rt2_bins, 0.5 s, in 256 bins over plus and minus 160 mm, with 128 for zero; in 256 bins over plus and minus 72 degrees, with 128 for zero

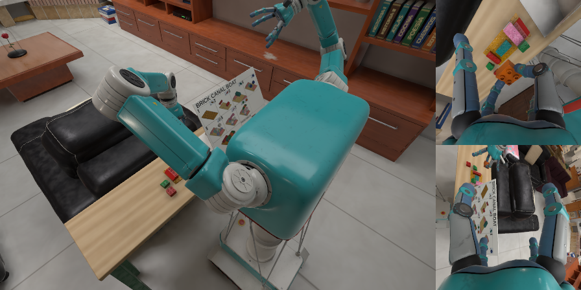R 356 -307 504, 48 69 -54, 82 -58 -1, 126, tips 0 -73 123, 72 0 123, 0 72 123, -72 0 123. L 443 104 225, -10 0 -100, -7 -100 1, 25, tips 0 22 122, 81 0 120, 0 -17 122, -81 0 120. Base. Camera -119 489 858, 45 -50 -74, -76 -65 -2

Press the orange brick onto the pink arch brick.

0 128 128 128 128 128 128 0 128 128 128 128 128 128 128 128 128 128 128 128 116 97 62 128 128 128 234 128 128 128 128 128 128 128 128 128 128 128 128 128 128 128
